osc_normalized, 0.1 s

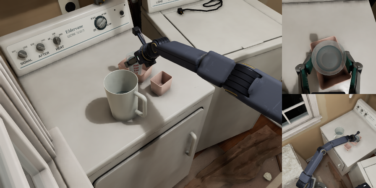R 720 -424 995, 50 -48 -72, -69 -72 0, 70. Camera 568 303 1618, 12 -65 -75, -99 -15 -3

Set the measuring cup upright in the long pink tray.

[0.000, 0.000, 0.000, 0.000, 0.000, 0.000, -0.88]
